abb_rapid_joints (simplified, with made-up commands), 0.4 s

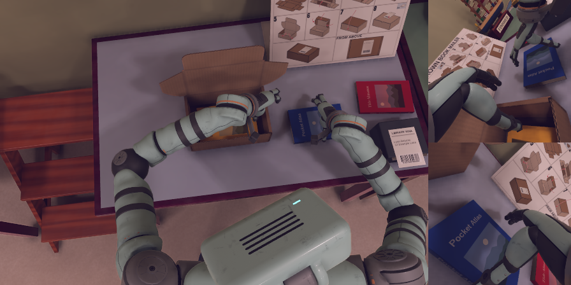R joints 33 36 -17 114 57 -101 62, 536 -217 35, 1 0 -100, 100 9 1, 81, tips 12 -25 95, 18 104 95, 4 104 96. L joints 71 32 -50 100 71 -75 44, 542 -46 123, 9 -12 -99, -63 76 -15, 69, tips 12 1 105, 18 -81 105, 4 -81 105. Torso joints 178. Base. Camera 135 84 1084, 31 2 -95, -3 -100 -3
T_ROB_R: MoveAbsJ [32.9,36.4,-16.7,113.6,56.6,-101.4,62.5], v10, fine, tool0;
T_ROB_R: g_MoveTo 80.6;
T_ROB_R: Set_thumb [12.4,-25.1,94.8];
T_ROB_R: Set_index [17.6,103.7,95.2];
T_ROB_R: Set_middle [3.9,103.9,96.2];
T_ROB_L: MoveAbsJ [70.6,31.9,-49.6,100.2,71.4,-75.2,44.1], v10, fine, tool0;
T_ROB_L: g_MoveTo 69.4;
T_ROB_L: Set_thumb [12.4,1.4,105.0];
T_ROB_L: Set_index [18.1,-80.6,105.1];
T_ROB_L: Set_middle [3.6,-80.7,105.3];
Set_torso [177.6];
Set_base [0.0,0.0,0.0];

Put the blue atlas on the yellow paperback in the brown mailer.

T_ROB_R: MoveAbsJ [32.5,39.7,-15.1,112.6,60.9,-94.9,52.5], v40, fine, tool0;
T_ROB_R: Set_thumb [12.4,-14.1,101.8];
T_ROB_R: Set_index [17.5,91.7,103.2];
T_ROB_R: Set_middle [3.8,92.9,104.2];
T_ROB_L: g_MoveTo 69.9;
T_ROB_L: Set_thumb [12.4,1.6,104.9];
T_ROB_L: Set_index [18.2,-81.0,105.7];
T_ROB_L: Set_middle [3.7,-80.9,105.3];
Set_base [0.2,-0.1,0.0];
